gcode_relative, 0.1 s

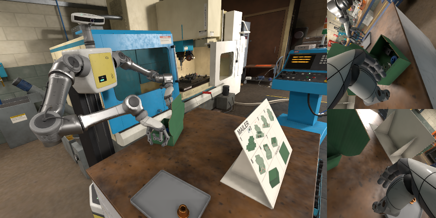R 590 -289 973, -2 -9 -100, 99 14 -3, 44, tips 14 21 134, 26 81 135, 7 81 135, -11 43 71. L 541 168 990, 37 -1 -93, 5 100 1, 30, tips 15 -27 134, 25 -74 135, 6 -74 135, -11 -75 132. Base. Camera 867 -887 1404, -33 87 -36, 94 32 -9

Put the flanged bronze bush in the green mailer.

T1 G91 G1 X12.8 Y-18.3 Z-0.2 A-0.8 B-0.4 C-0.3 S43.7
T2 G91 G1 X0.0 Y0.0 Z0.0 A0.0 B0.0 C0.0 S30.6
